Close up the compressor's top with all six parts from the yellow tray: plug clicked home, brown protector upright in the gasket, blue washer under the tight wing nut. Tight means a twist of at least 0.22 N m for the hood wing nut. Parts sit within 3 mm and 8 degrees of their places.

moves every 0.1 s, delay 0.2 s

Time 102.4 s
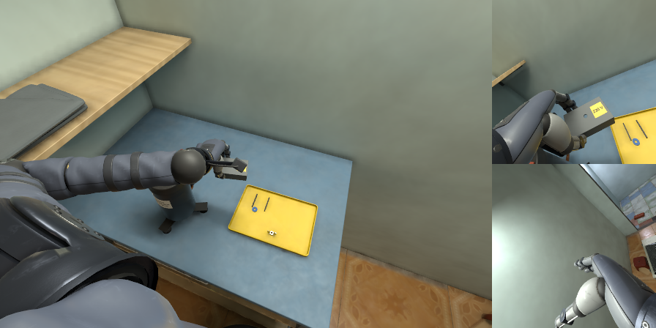C550 R620488267520506598596520479096t515488623i521606624m504606625r487607622l472604602e601509154 L480628362514597520489522403047t515485624i524423625m507423625r490457556l478458551e393582310 E531550

L474477503497506502500
L473479503496506501500
L470478502495506501500
L465477501494506501500
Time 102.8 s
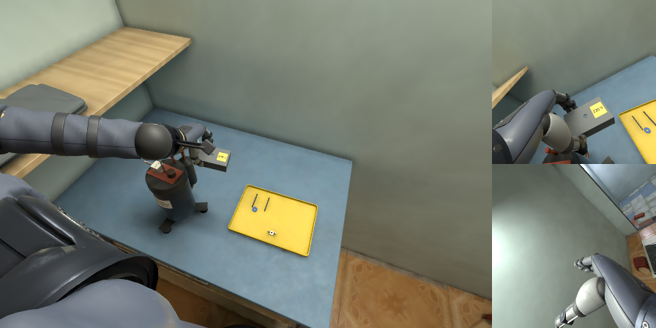C550 R620488267520506598596520479096t515488623i521606624m504606625r487607622l472604602e601509154 L466616363512598515476517404047t515485624i524423625m507423625r490457556l478458551e384539309 E531550

L460476500493507500500
L456479499492508499500
L452483497491508497500
L455494496492508497500
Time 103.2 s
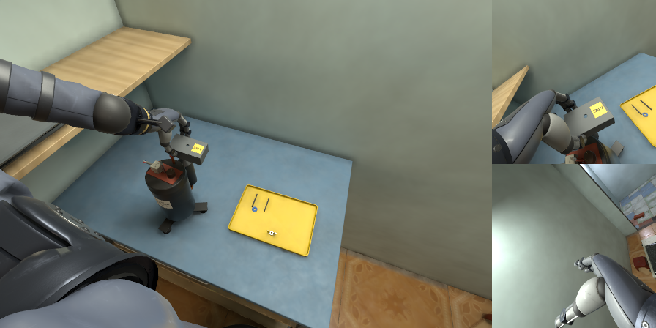C549 R620488267520506598596520479096t515488623i521606624m504606625r487607622l472604602e600509154 L449607363513599503466507406047t515485624i524423625m507423625r490457556l478458551e390507299 E531550

L466508497494507498500m499511498
L479516498495505498500
L491516499497503499500
L497511499
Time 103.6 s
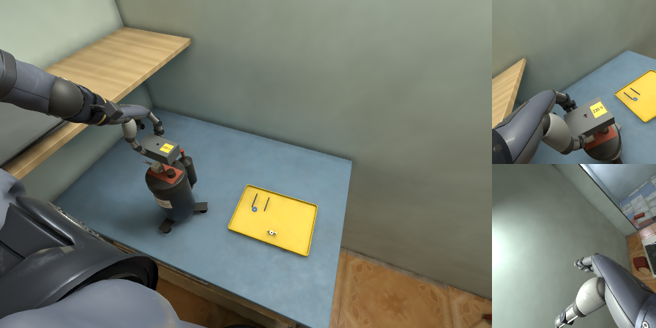C549 R620488267520506598596520479096t515488623i521606624m504606625r487607622l472604602e600509154 L433608361516598492457500410047t515485624i524423625m506423625r490457556l478458551e395500298 E531550

hold
hold
hold
hold
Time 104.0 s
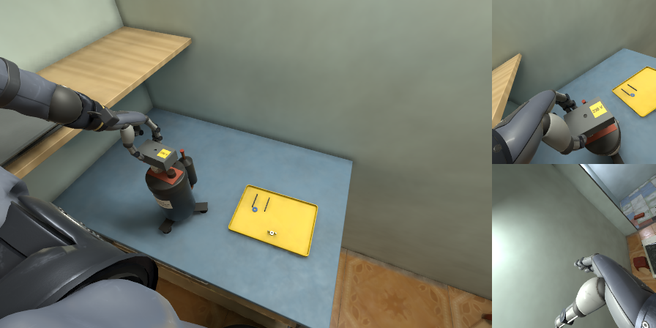C550 R620487267520506598596520479096t515488623i521606624m504606625r487607622l472604602e601509154 L433611361516598491456499410047t515485624i524423625m506423626r490457556l478458551e394502299 E531550

L501503501501501499500
L501506501
L500508500500501499500
L499510500500501499500
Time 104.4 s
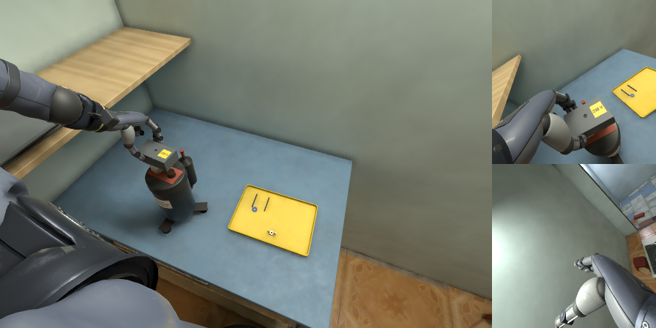C550 R620488267520506598596520479096t515488623i521606624m504606625r487607622l472604602e600509154 L433612361517598492455500411047t515485624i524423625m506423626r490457556l478458551e392504299 E531550

L500512500
L501512500
L501511500
L500511500
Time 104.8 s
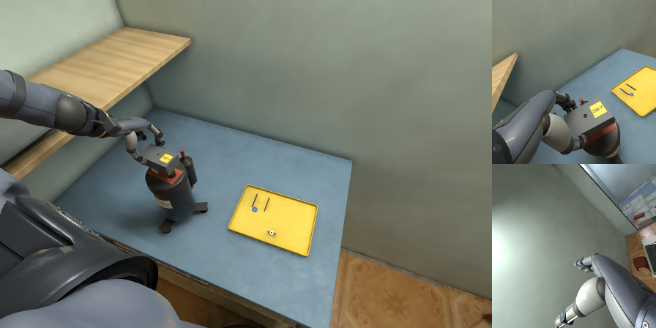C549 R620488267520506598596520479096t515488623i521606624m504606625r487607622l472604602e600509154 L433616361518598492455501411047t515485624i524423625m506423626r490457556l478458551e390507300 E531550

L500512500
L500512499
L500510499
L500509500
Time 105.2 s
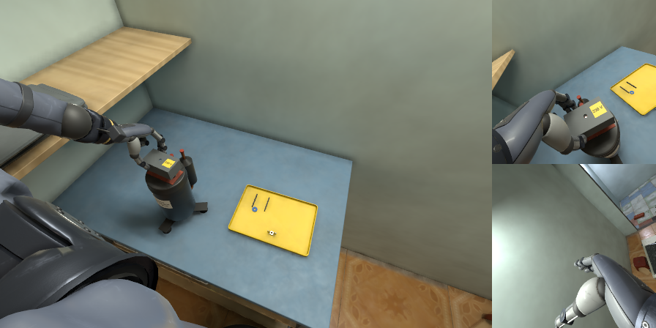C550 R620488267520506598596520479096t515488623i521606624m504606625r487607622l472604602e601509154 L433621361518598492454501411047t515485624i524423625m506423626r490457556l478458551e388513301 E531550

L500507500
L500505500
L500503500
L500502500
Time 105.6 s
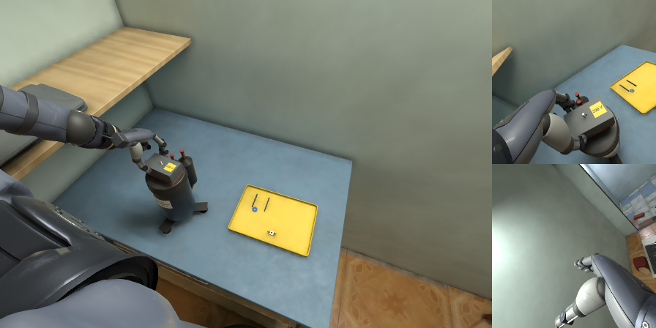C550 R620488267520506598596520479096t515488623i521606624m504606625r487607622l472604602e601509154 L433625361518598492455501411047t515485624i524423625m506423626r490457556l478458551e386517302 E531550

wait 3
Lt500489499i500505499m499505499
Lt500499500i500500501m500500501
Lt500501500i500498500m500498500
Lt500503500i500497500m500497500
Lt500503500i500496500m500496500
Lt500506500i500494500m500493500r500501502l500501501
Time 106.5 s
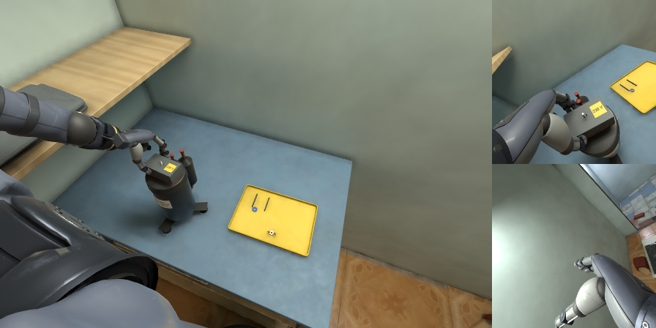C549 R620488267520506598596520479096t515488623i521606624m504606625r487607622l472604602e600509154 L433626361518598492455501411051t515487624i524421626m506421626r490457556l478458551e386518302 E531550

Lt500504500m500495500r500504504l501502505
Lt500502500r500501505l500501504
Lr500501503l501502504
Lr500500506l500501504
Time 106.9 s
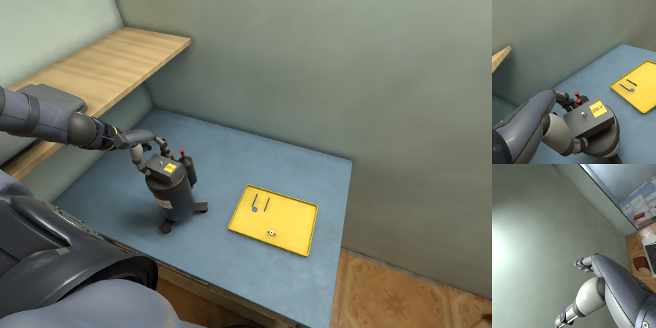C550 R620487267520506598596520479096t515488623i521606624m504606625r487607622l472604602e601509154 L433626361518598492455501411061t515492624i524416626m506415626r490459558l478460553e386518302 E531550

Ll501501504
hold
Lr500500502
L500499500l500500501
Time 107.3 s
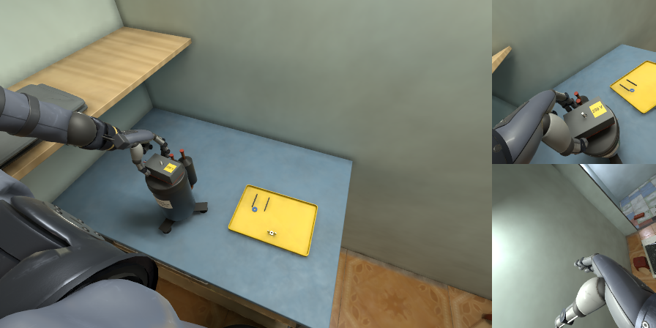C550 R620488267520506598596520479096t515488623i521606624m504606625r487607622l472604602e600509154 L433626361518598492455501411061t515491624i524415626m506415626r490460565l479461558e386518302 E531550

L500497500
L500494500
L500490500
L500486499
L500484500
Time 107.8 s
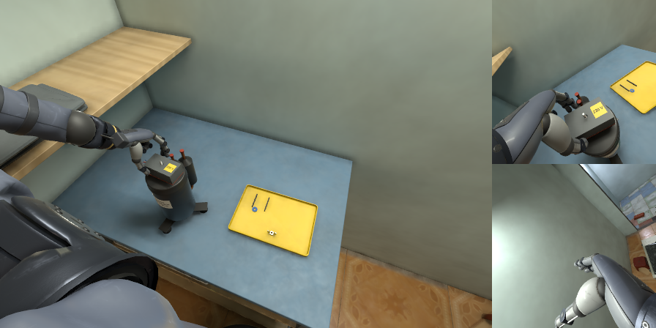C550 R620488267520506598596520479096t515488623i521606624m504606625r487607622l472604602e601509154 L433624361518598492455501411061t515491624i524415626m506415626r490460566l479461560e387515301 E531550

L500484500
L500487500
L500491500
L500495500
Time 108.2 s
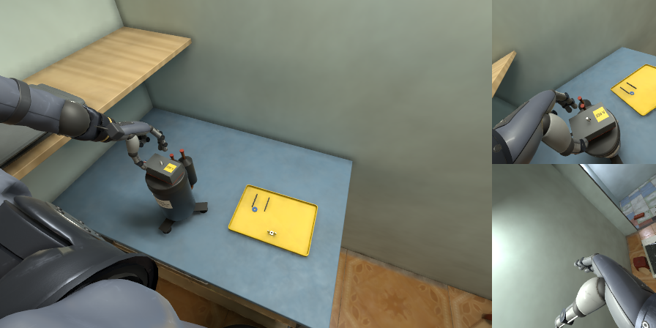C549 R620488267520506598596520479096t515488623i521606624m504606625r487607622l472604602e600509154 L433617361518598492455501411061t515491624i524415626m506415626r490460566l479461560e390509300 E531550

hold
L500499500
hold
hold
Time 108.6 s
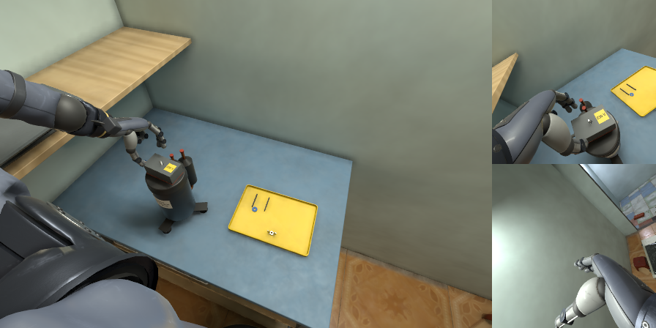C550 R620488267520506598596520479096t515488623i521606624m504606625r487607622l472604602e601509154 L433615361518598492455501411061t515491624i524415626m506415626r490460566l479461560e390507300 E531550

Li500499500m500501499
Lt500505501i498494501m500513495
Lt500512500i495486500m499531480
Lt500518499i494485499m500537462
Lt500516498i494486497m501527459
Li496492498
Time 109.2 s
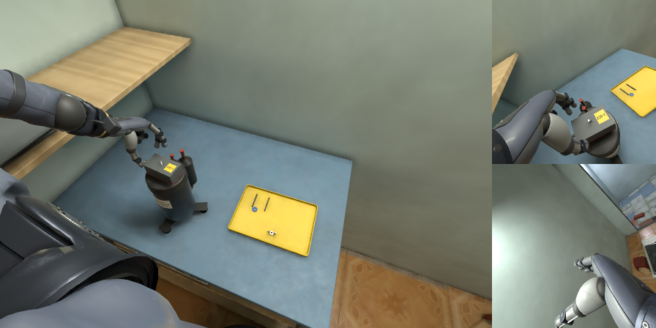C550 R620488267520506598596520479096t515488623i521606624m504606625r487607622l472604602e600509154 L433615361518598492455501411062t515496625i522408627m505430619r490460566l479461560e390507300 E531550

hold
Lm500501494
Lm500500495
L506500500502500500500t500492502i499508502
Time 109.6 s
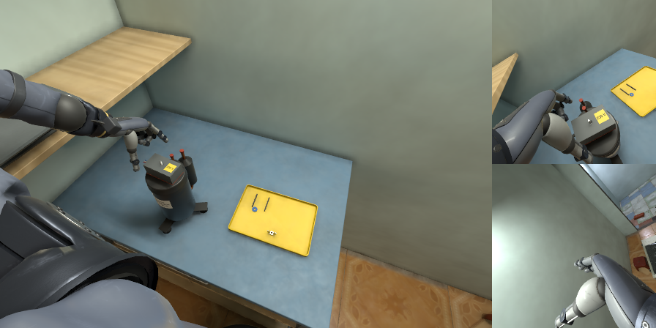C550 R620488267520506598596520479096t515488623i521606624m504606625r487607622l472604602e600509154 L433615361518598492455501411072t515512623i516394624m506456579r490460566l479461560e390507300 E531550

L516499500504500502500t500488501i499511501
L528493500508500504500t500489501i500511501
L539485499513500506500t500490499i500512495
L547481497517500507500t500491494i500512488e483528495
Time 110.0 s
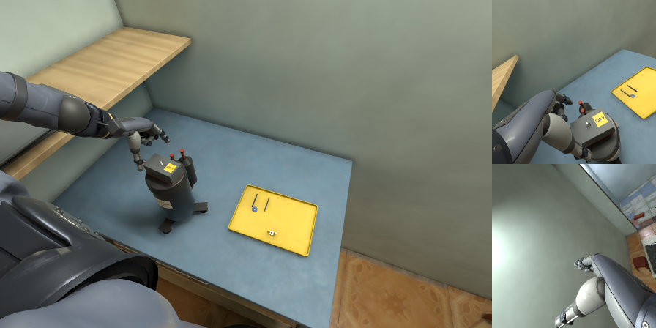C550 R620487267520506598596520479096t515488623i521606624m504606625r487607622l472604602e601509154 L438615361516599496455504411058t515503625i515404625m506456574r490460566l479461560e387511298 E531550

L552483495519501506500t500488487i501514483e488539508
L555490495518501503500t500488484i501510487
L556500495516501500500t501490487i502510493
L555511495511502498500t501488493i501510498
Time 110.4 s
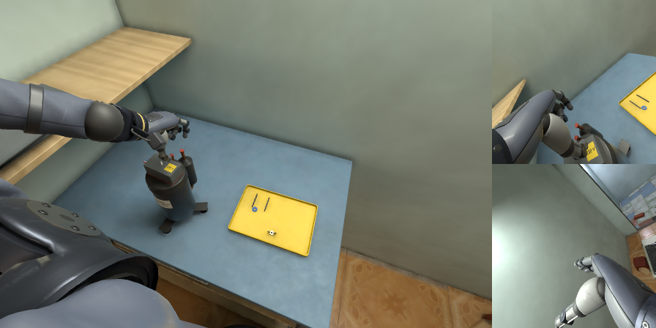C549 R620488267520506598596520479096t515488623i521606624m504606625r487607622l472604602e600509154 L459608361507597521453522415036t516489616i516421611m506456574r490460566l479461560e382527301 E531550

L552522494506502497500i500505500
L548531494501502496500t500495499i500504500
L545538494497503497500t500499500
L541543495494503498500
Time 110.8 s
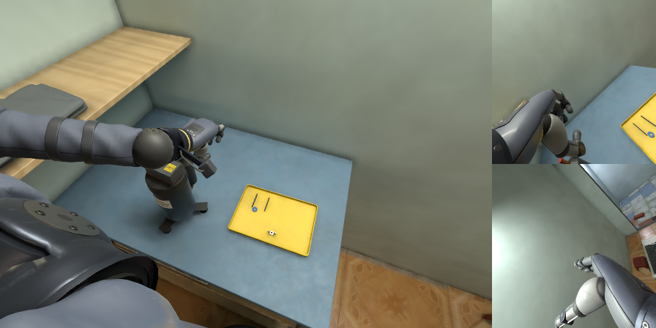C550 R620487267520506598596520479096t515488623i521606624m504606625r487607622l472604602e601509154 L482614358511593534452535420018t517477607i517430608m506456574r490460566l479461560e388562313 E531550

L535548497490503500500t501498500
L529553500488503502500t500499499i500502499
L524556502487503504500t500498500i500501500e530530508
L518558503488503506500t500499500i500502500
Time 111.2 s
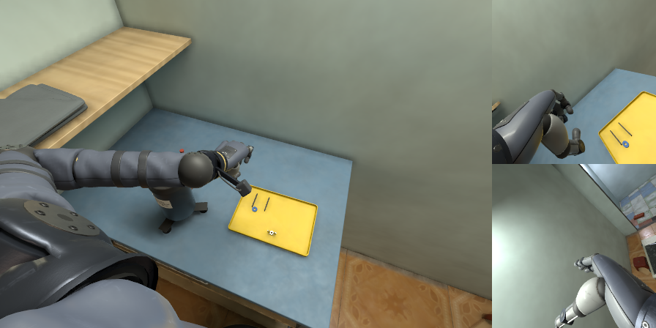C549 R620487267520506598596520479096t515488623i521606624m504606625r487607622l472604602e600509154 L497631357514596525449528419017t517476607i517432608m506456574r490460566l479461560e398581316 E531550

L512558505489502507500i500499500
L507558504491502507500i500499500
L503556504494502505500
L500548503497501503500
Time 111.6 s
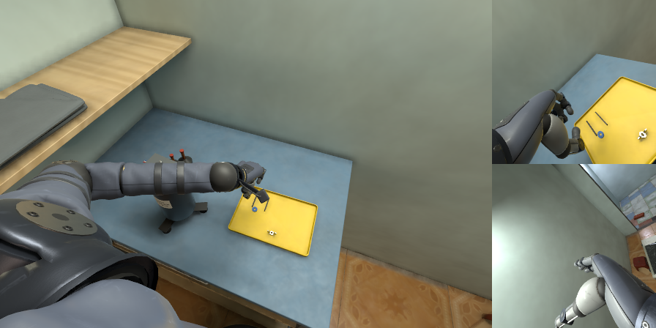C550 R620487267520506598596520479096t515488623i521606624m504606625r487607622l472604602e600509154 L506656357506600506444508417015t517474606i517433607m506456574r490460566l479461560e411594318 E531550

L499537501e512512496
L499523500
L499509500500500500500
hold
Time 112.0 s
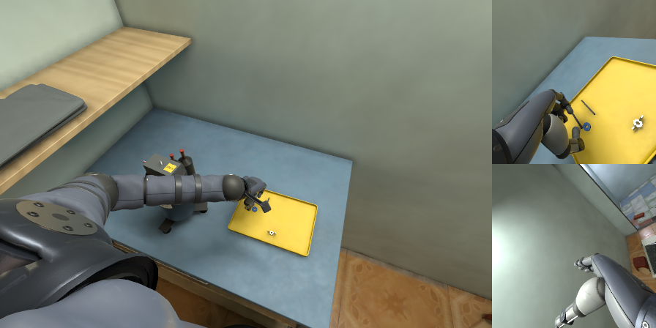C550 R620487267520506598596520479096t515488623i521606624m504606625r487607622l472604602e600509154 L506679358500600500442500418015t517474606i517432607m506456574r490460566l479461560e420602317 E531550

L500499500
hold
L500502500
L501505499
L501509499501500500500
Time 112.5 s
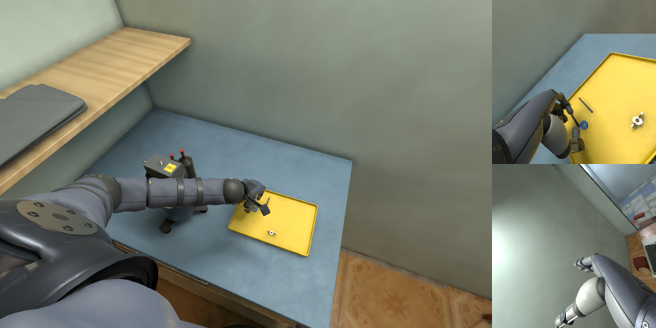C550 R620488267520506598596520479096t515488623i521606624m504606625r487607622l472604602e600509154 L506680358500600500442500418015t517474606i517432607m506456574r490460566l479461560e420602317 E531550

L501513500
L500515500
L500515500
L500513500
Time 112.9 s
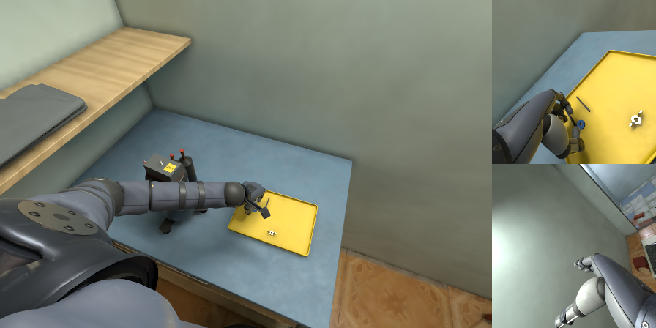C549 R620488267520506598596520479096t515488623i521606624m504606625r487607622l472604602e600509154 L507685358500600500442500418015t517474606i517432607m506456574r490460566l479461560e422605315 E531550

L500510500
L500507500
L500505500
L499503500
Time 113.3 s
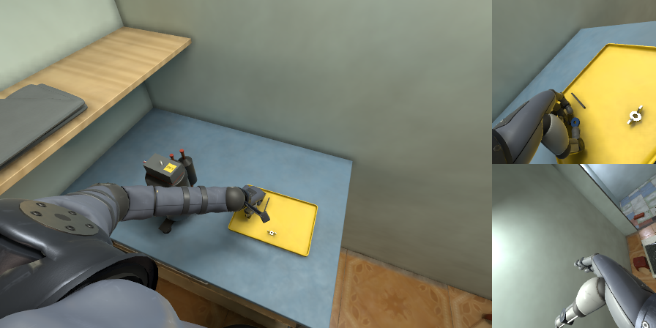C550 R620488267520506598596520479096t515488623i521606624m504606625r487607622l472604602e600509154 L507690358500600500442500418015t517474606i517432607m506456574r490460566l479461560e424607314 E531550

L499502500
hold
hold
Lt500496500i500504501
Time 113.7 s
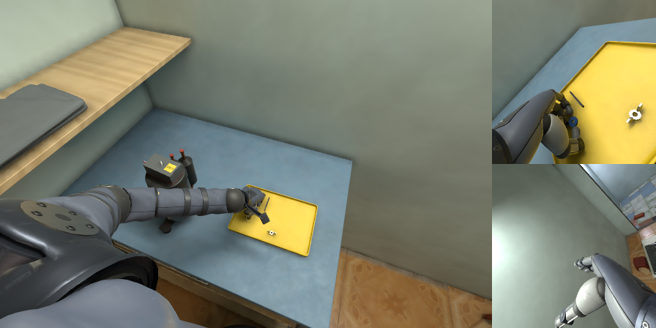C549 R620488267520506598596520479096t515488623i521606624m504606625r487607622l472604602e600509154 L506691358500600500442501418015t517474606i517432607m506456574r490460566l479461560e424607314 E531550

L500501500t500495500
Li500504500
Li501505500
Li501505500
Lt500499500
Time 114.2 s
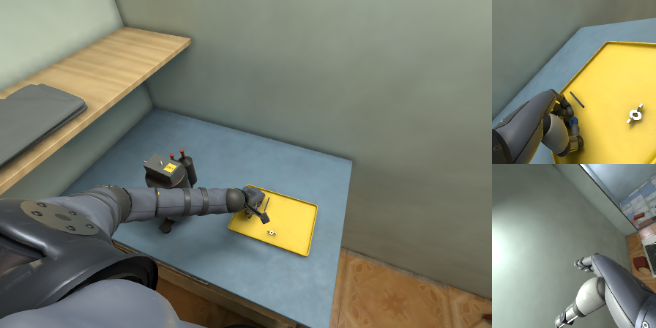C549 R620488267520506598596520479096t515488623i521606624m504606625r487607622l472604602e600509154 L507691358500600501442501418008t517469606i518437607m506456574r490460566l479461560e424607314 E531550

Lt501501500i499500500
Lt501499499i500501499m500500499r500500499l500500499
Lt501498499i500502499m500500497r500500497l501500497
hold
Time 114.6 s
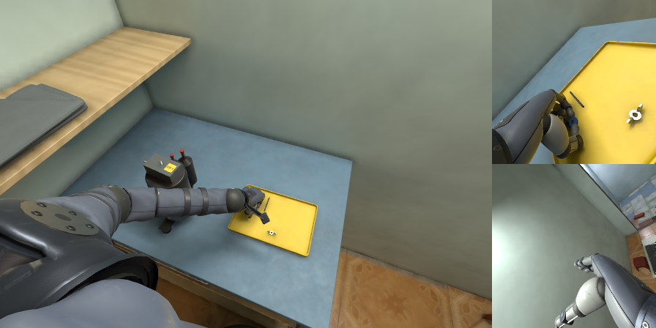C549 R620488267520506598596520479096t515488623i521606624m504606625r487607622l472604602e600509154 L507691358500600500442501418007t517470606i518439607m506456574r490460566l479461559e424607314 E531550

Lt500497499i501504499m500500497r500500497
Lm500500497r500500497l501500497
Lm500500497
Lm500500497r500500497
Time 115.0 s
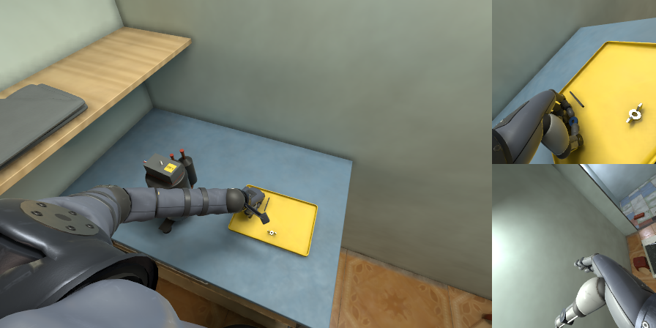C549 R620487267520506598596520479096t515488623i521606624m504606625r487607622l472604602e601509154 L507691358500600500442501418006t518468606i518439607m506456571r490460563l479461557e424607314 E531550

L500498500i500504499m500500497r500500497l500499498
L500494500
L500488500m500500497r499499498
L499481501
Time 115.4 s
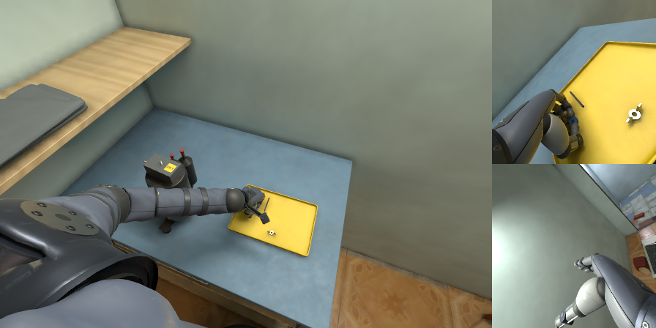C550 R620488267520506598596520479096t515488623i521606624m504606625r487607622l472604602e600509154 L506690358500600500442500418006t518468606i518439608m507456566r491460559l479460553e423607314 E531550

L495474501501500500500m500499498l500499499
L490467502502499499500
L482460502503498498500r500498499e472477504
L476454502505498497500e466471502
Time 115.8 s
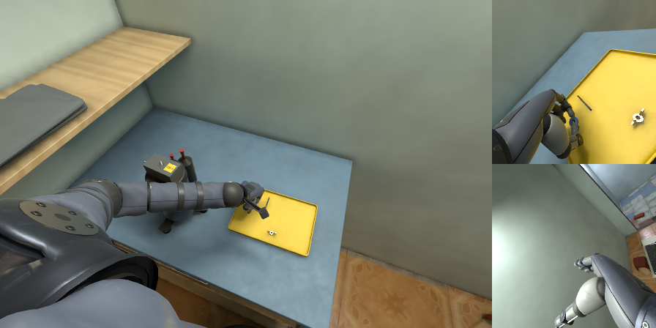C550 R620488267520506598596520479096t515488623i521606624m504606625r487607622l472604602e600509154 L505681359501600502443502418006t518468606i518439608m507456564r490459558l479460552e420604315 E531550

L472450502507498497500e463468498
L471447500508498497500e463466495
L470445498509497497500e464461494
L470446496508497497500e466455494
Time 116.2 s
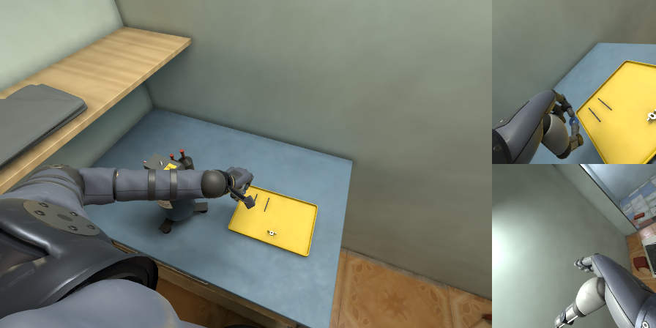C550 R620488267520506598596520479096t515488623i521606624m504606625r487607622l472604602e601509154 L493657360505599512446513417006t518468606i518439608m506455564r490457557l479459552e402588315 E531550

L468448494505497499500
L465450494501497501500
L461456495497497502500
L458463496494497503500
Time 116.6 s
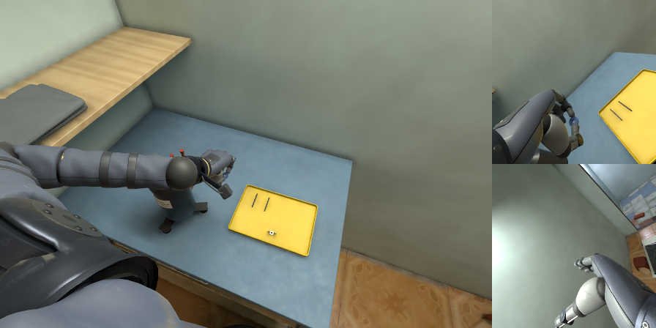C550 R620487267520506598596520479096t515488623i521606624m504606625r487607622l472604602e601509154 L479634358506598521450521416006t518468606i518439608m506455564r490457557l479459552e388566312 E531550

L454470498492497503500
L450476501491498503500
L449483503490498502500
L451488504491498501500
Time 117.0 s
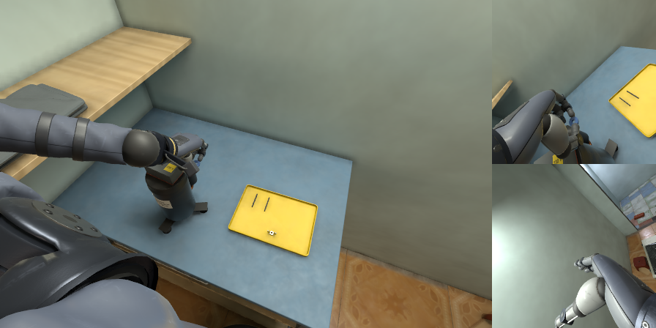C550 R620487267520506598596520479096t515488623i521606624m504606625r487607622l472604602e601509154 L461622356502599512453512413006t518468606i518439608m506455564r490457557l479459552e383541307 E531550

L459494505494498500500
L468501505496499499500
L481507503497499500500
L492510501
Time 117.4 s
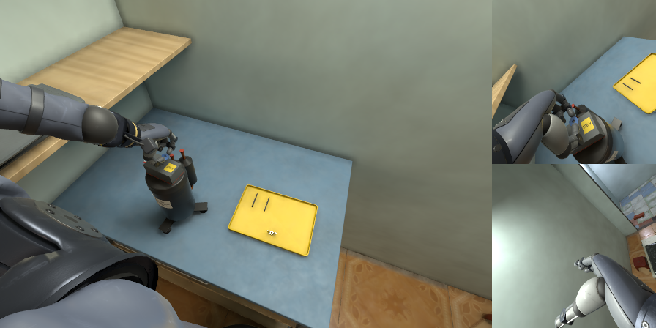C549 R620488267520506598596520479096t515488623i521606624m504606625r487607622l472604602e600509154 L441618358501600501455501411006t518468606i518439608m506455564r490457557l479459552e385515298 E531550

L499507500t499498499i501505498
hold
hold
hold
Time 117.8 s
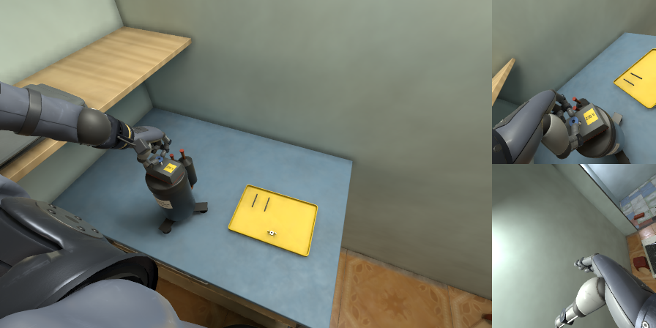C550 R620487267520506598596520479096t515488623i521606624m504606625r487607622l472604602e601509154 L439620358501600499456500410006t518468607i518439608m506455564r490457557l479459552e385516298 E531550

L500501500498500495500
L499502501496500491500
L499503501495500489500
L499503500495500490500
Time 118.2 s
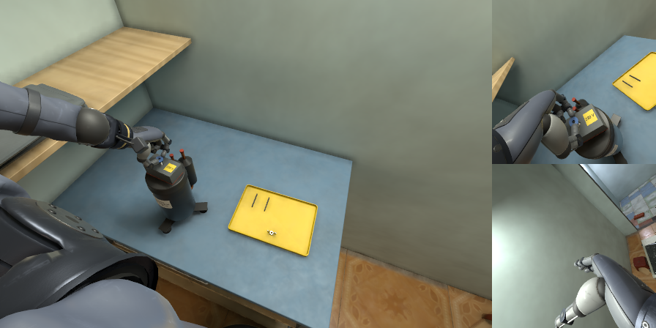C549 R620488267520506598596520479096t515488623i521606624m504606625r487607622l472604602e600509154 L439620358506600497456500410006t517468607i518439608m506455564r490457557l479459552e385516299 E531550

L500506500497500494500
L501508500
L500508499500500499500
L500506499
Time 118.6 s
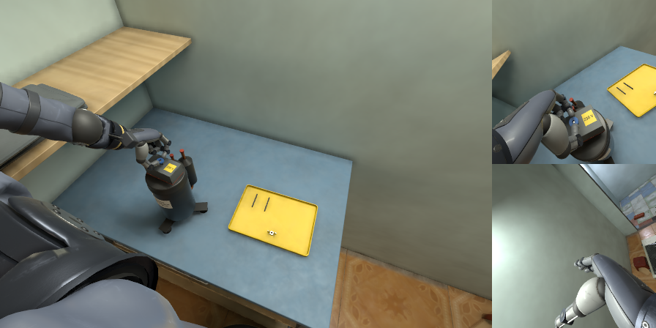C550 R620488267520506598596520479096t515488623i521606624m504606625r487607622l472604602e600509154 L439623358517598492456500410006t517469607i518439608m506455564r490457557l479459552e386515300 E531550

L500504500
L500504500
hold
L500502500
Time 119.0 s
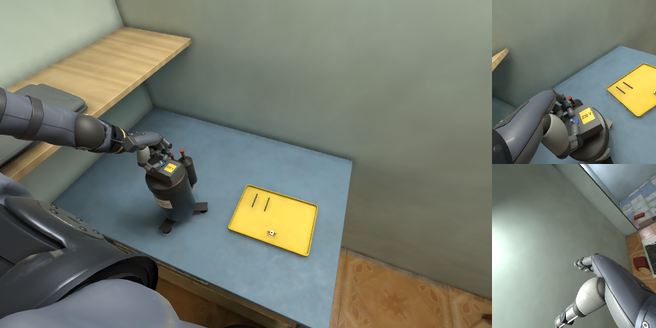C550 R620487267520506598596520479096t515488623i521606624m504606625r487607622l472604602e601509154 L439625358518598492456500410006t517469607i518439608m506455564r490457557l479459552e385519300 E531550

hold
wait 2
L500500500
hold
hold
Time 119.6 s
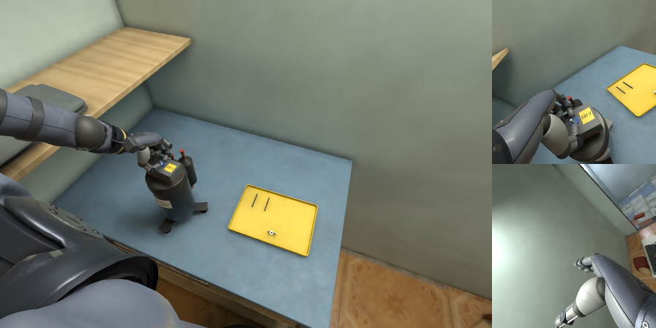C549 R620488267520506598596520479096t515488623i521606624m504606625r487607622l472604602e600509154 L439625358517598492456500410006t517468607i518439608m506455564r490457557l479459552e384519301 E531550

hold
Lt500499499i501503499
Lt500499500i500501500
Lt500501500i500499500
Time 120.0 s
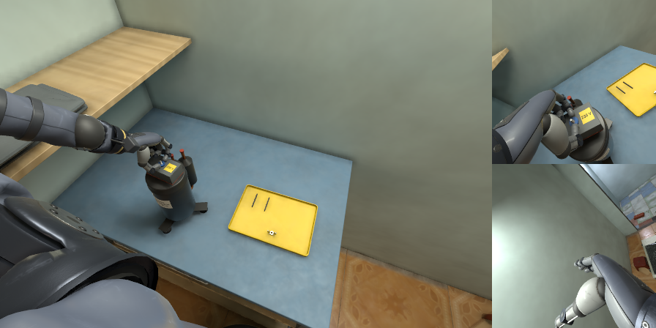C549 R620487267520506598596520479096t515488623i521606624m504606625r487607622l472604602e600509154 L439625358518598492456500410006t517468607i518439608m506455564r490457557l479459552e384519301 E531550

Lt500503501i499497500
Lt500505500i500496500
Lt500503500i499495500m500501503r500500502l500500502
Lm500501504r500502503
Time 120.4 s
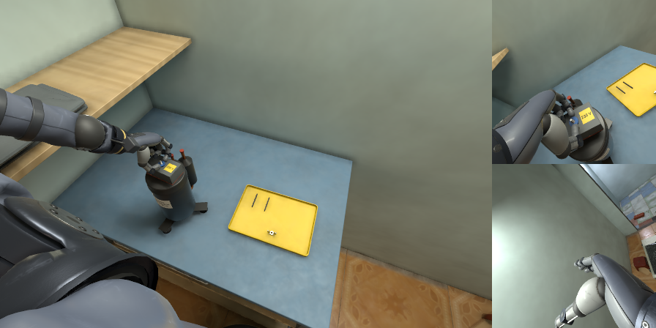C550 R620487267520506598596520479096t515488623i521606624m504606625r487607622l472604602e600509154 L439625358518598492456500410010t517471607i518437608m506455564r490457557l479459552e384519300 E531550

Lm500501506r500502503
Lm500500506r500502504l500500502
Lm500500505r500502503
Lm500500504r500501503l501502503
